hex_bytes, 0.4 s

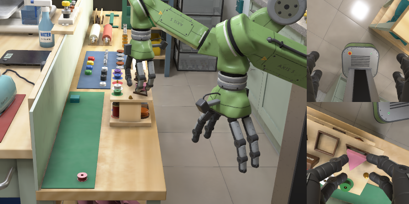R -24 505 1297, -1 100 0, 46 0 -89, 28, tips 18 -22 147, 18 22 147, -18 28 147, -18 -28 147. L 175 474 848, 0 100 0, -58 0 81, 126, tips 18 74 147, 18 -74 147, -18 -74 147, -18 74 147. Base. Camera 636, 2 40 92, 100 -4 0

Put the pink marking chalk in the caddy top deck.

7F780684E7FC8047C1E48800800800800800800800800800800800800800800800800800800000800800800800800800800800800800800800800800800
